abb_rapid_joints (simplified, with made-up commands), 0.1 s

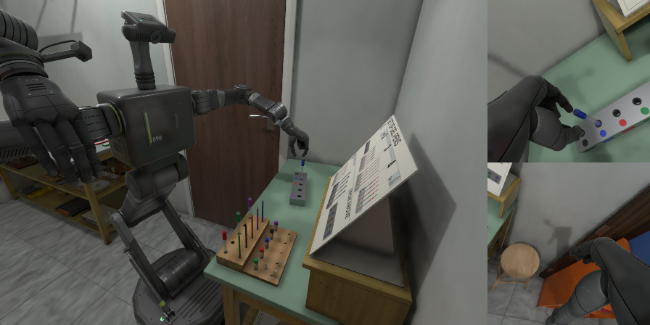R joints 108 79 -61 118 -90 99 -143, 368 -362 437, 0 0 -100, 100 0 0, 96, tips 15 -12 123, 21 106 124, 4 106 125, -13 107 122, -28 104 102. L joints 101 96 -109 119 51 -57 58, 397 477 169, 4 3 -100, -93 -36 -5, 12, tips 15 -28 124, 15 -66 125, 6 -43 74, -10 -40 66, -21 -39 59. Torso joints 295. Base. Camera 797 -464 589, -56 72 -42, 79 61 -2
T_ROB_R: MoveAbsJ [107.6,79.4,-61.0,117.6,-89.7,98.7,-142.7], v10, fine, tool0;
T_ROB_R: g_MoveTo 96.0;
T_ROB_R: Set_thumb [14.9,-12.0,123.1];
T_ROB_R: Set_index [21.1,105.7,124.2];
T_ROB_R: Set_middle [3.9,106.3,125.3];
T_ROB_R: Set_ring [-12.5,106.7,121.6];
T_ROB_R: Set_little [-28.2,104.4,102.2];
T_ROB_L: MoveAbsJ [100.9,95.9,-109.0,119.3,50.7,-56.5,57.6], v10, fine, tool0;
T_ROB_L: g_MoveTo 12.3;
T_ROB_L: Set_thumb [15.2,-27.6,124.4];
T_ROB_L: Set_index [15.4,-66.4,125.4];
T_ROB_L: Set_middle [6.3,-43.4,74.2];
T_ROB_L: Set_ring [-10.0,-40.2,65.8];
T_ROB_L: Set_little [-21.0,-39.3,59.3];
Set_torso [295.4];
Set_base [0.0,0.0,0.0];

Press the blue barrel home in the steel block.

T_ROB_L: MoveAbsJ [100.9,95.8,-109.0,119.2,50.8,-56.5,57.6], v10, fine, tool0;
T_ROB_L: g_MoveTo 12.2;
T_ROB_L: Set_thumb [15.4,-27.5,124.4];
T_ROB_L: Set_index [15.0,-65.5,125.3];
T_ROB_L: Set_middle [6.3,-43.6,74.4];
T_ROB_L: Set_ring [-10.1,-40.1,65.8];
T_ROB_L: Set_little [-21.4,-39.3,58.7];
Set_base [-0.1,-0.1,0.0];
